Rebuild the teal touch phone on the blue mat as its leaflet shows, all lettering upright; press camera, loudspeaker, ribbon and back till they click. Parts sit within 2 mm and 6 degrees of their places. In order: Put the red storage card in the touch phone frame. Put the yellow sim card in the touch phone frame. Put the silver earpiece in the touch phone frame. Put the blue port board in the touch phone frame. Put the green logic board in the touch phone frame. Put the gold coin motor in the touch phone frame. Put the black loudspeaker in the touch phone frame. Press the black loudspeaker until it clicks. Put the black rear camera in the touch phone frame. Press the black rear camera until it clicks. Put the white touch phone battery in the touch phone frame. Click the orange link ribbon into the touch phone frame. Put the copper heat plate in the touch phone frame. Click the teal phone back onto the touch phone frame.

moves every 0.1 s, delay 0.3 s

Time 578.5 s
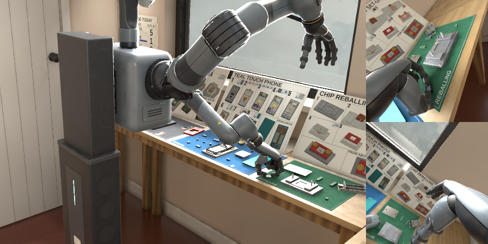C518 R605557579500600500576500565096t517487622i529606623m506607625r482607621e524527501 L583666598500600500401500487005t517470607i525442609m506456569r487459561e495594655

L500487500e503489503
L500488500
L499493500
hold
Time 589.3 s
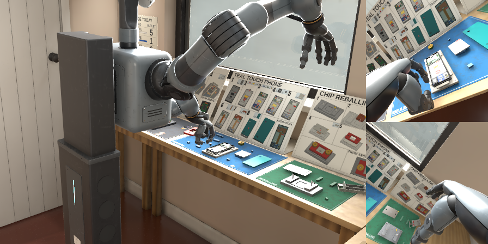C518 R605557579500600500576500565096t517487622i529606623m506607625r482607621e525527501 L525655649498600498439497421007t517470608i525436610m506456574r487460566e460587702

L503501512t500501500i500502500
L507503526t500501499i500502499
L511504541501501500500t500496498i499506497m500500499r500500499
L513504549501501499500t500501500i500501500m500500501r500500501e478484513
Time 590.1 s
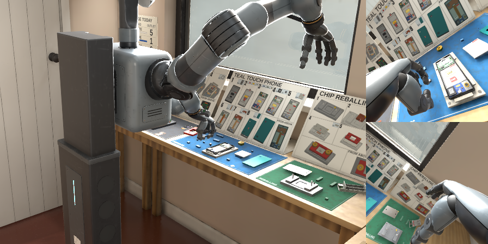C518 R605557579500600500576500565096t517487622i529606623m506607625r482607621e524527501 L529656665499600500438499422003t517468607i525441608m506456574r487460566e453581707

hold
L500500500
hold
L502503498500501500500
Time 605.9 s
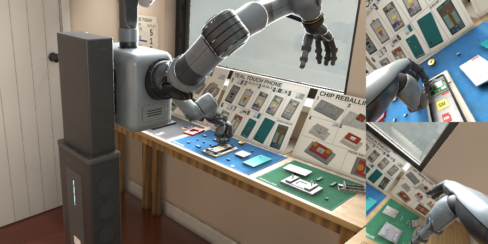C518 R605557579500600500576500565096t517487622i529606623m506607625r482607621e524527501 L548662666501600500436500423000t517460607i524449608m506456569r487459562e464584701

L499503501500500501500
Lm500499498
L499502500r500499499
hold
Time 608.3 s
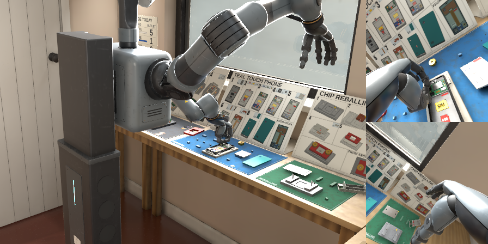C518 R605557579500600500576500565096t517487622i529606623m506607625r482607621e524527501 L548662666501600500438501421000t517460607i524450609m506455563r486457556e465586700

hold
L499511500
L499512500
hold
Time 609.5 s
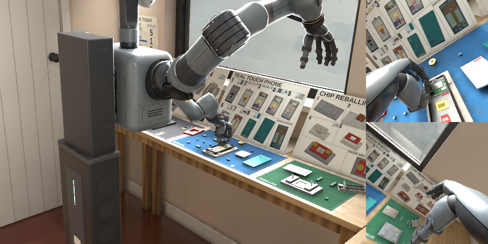C518 R606558579500600500576500565096t517487622i529606623m506607625r482607621e524527501 L548661666500600500438500421000t516460607i524450609m506455563r486457556e464586701

L494489501
L495492501500500501500t501495498
L497494501500500501500
Lt501497499i500503498
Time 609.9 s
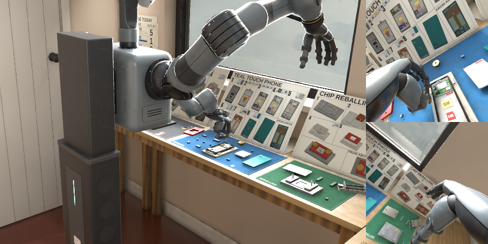C518 R605557579500600500576500565096t517487622i529606623m506607625r482607621e524527501 L546656666499600500438500421000t517460607i524450609m506455563r486457556e463584702

Li500502498m500501502r500501502
Lm500501503r500501503
Lm500501504r500501503
L499500500t501498499i500502499
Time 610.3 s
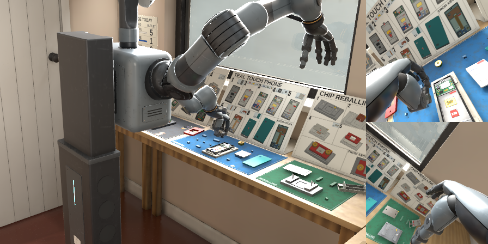C518 R605557579500600500576500565096t517487622i529606623m506607625r482607621e524527501 L545654667499600500438499421000t517460608i524450609m506455563r486457556e462582703

Lt500502502i500497505m500500502
Lt499514512i501478516m500500503r500501502
Lt497534516i503458516m500500505r500501504
Lt500546511i504453507m500500506r500501505
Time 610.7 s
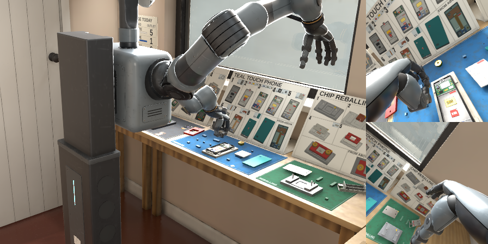C518 R605557579500600500576500565096t517487622i529606623m506607625r482607621e524527501 L544654667498600500438499421000t517460608i524449609m506456568r487458560e462582703

Lt502535503i503471499r500501505
Lt502521498i501488498r500500503
Lt501509498i500496499
Li500498499
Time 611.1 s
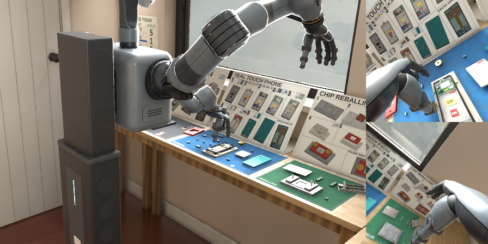C518 R605557579500600500576500565096t517487622i529606623m506607625r482607621e524527501 L544654667498600500438499421054t515499625i528402626m506456573r487460564e462582703

Lt501498501i500503501
L502499497t500491502i499509501e505497498
L505497494t500489502i499514501
L508496490t500488501i499511500
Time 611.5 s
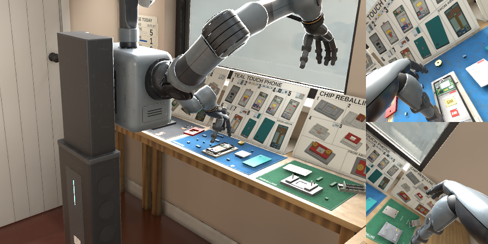C518 R605557579500600500576500565096t517487622i529606623m506607625r482607621e524527501 L544654667498600500438499421070t517512622i529396624m506456575r487460566e462582703

L510495487500499500500t500492500i499509499
L511496485i499510500
L512497484i499511500
L512497485500499499500t500497498i500505500
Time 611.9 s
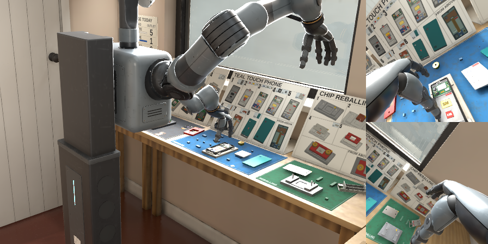C518 R605557579500600500576500565096t517487622i529606623m506607625r482607621e524527501 L547653664498600500439499421051t517501624i527411625m506456575r487460566e464582702

L511498484t500492500i500505500e514501489
L511500484t500489500i500504500e515500488
L511501484t500490500
L511501484500499499500t500499499i500505499
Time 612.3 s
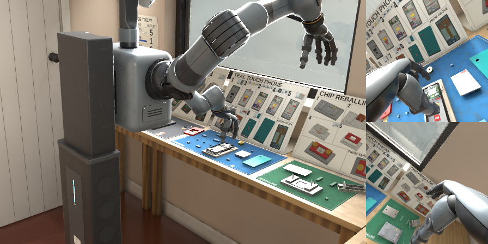C518 R605557579500600500576500565096t517487622i529606623m506607625r482607621e524527501 L552652657499600500440499420040t517495624i526421625m506456575r487460566e471583697

L511500484t501488498i499516496m500500498r500500498
L510500485t500499500i500499500m500500501r500500501
L509499486t500495500i500501500m500500501r500500501
L506499490500499500500t499502501i501491502
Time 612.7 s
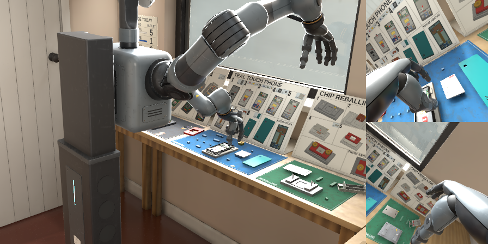C518 R605557579500600500576500565096t517487622i529606623m506607625r482607621e524527501 L557652650500600500441500420028t517486623i526427624m506456574r487460566e477584692

L504500493
hold
Lt500501500
L500499500
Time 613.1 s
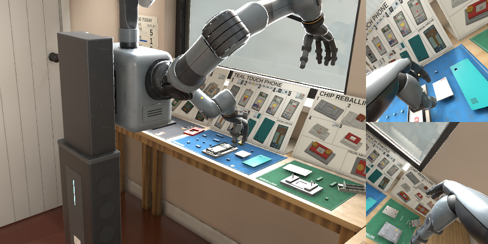C518 R606557579500600500576500565096t517487622i529606623m506607625r482607621e524527501 L561652645499600500441500419023t517482624i526427625m506456575r487460567e482585687

hold
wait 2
L502504500
L505508499
L507512499e505502493
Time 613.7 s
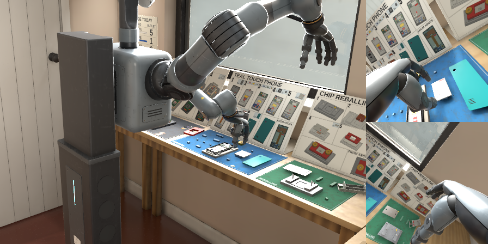C518 R605557579500600500576500565096t517487622i529606623m506607625r482607621e524527501 L561652644500600500441500419026t517483624i526425625m506456575r487460567e482586686

L507514499
L505512499
L502508499
hold
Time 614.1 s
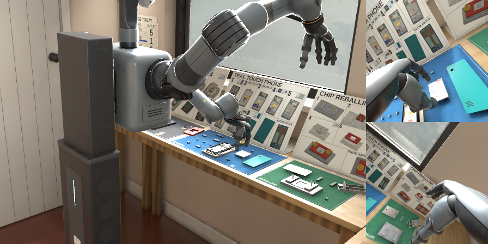C518 R605557579500600500576500565096t517487622i529606623m506607625r482607621e524527501 L564656644499600500441500419026t517483624i526425625m506456575r487460567e483586684

L500501500
hold
hold
hold
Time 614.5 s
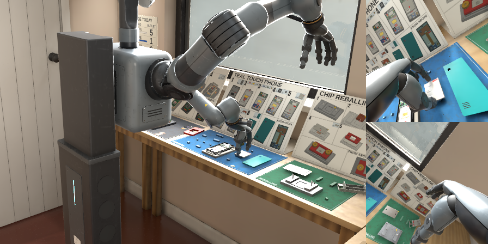C518 R605557579500600500576500565096t517487622i529606623m506607625r482607621e524527501 L565659644500600500441500419026t517483624i526425625m506456575r487460567e484588682

L500501500
hold
L500501500
L500502500
hold
L499501501
L499501501
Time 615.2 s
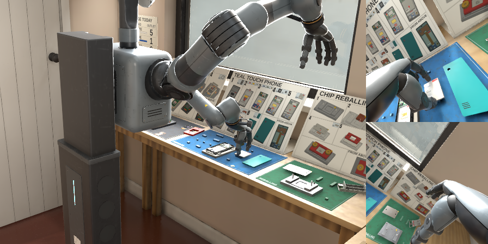C518 R605557579500600500576500565096t517487622i529606623m506607625r482607621e524527501 L565659644500600500441500419026t517483624i526425625m506456575r487460567e484588682

L500502500
hold
L500502500
L500500500
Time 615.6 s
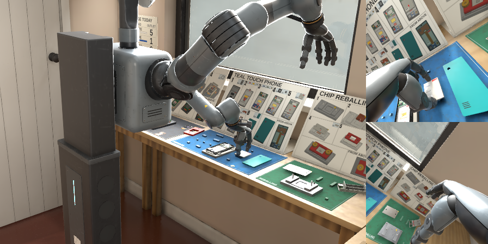C518 R605557579500600500576500565096t517487622i529606623m506607625r482607621e524527501 L565660644500600500441500419026t517483624i526425625m506456575r487460567e484589682

hold
hold
hold
hold
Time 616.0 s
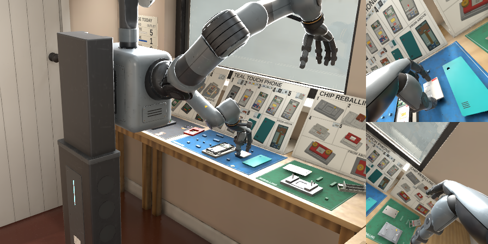C518 R605557579500600500576500565096t517487622i529606623m506607625r482607621e524527501 L565660644500600500441500419026t517483624i526425625m506456575r487460567e484589682

hold
Lt500494500i499506500
hold
Li499506500
Lt500495500i499506500
Lt500496500i500501500
Lt500498500i499504499
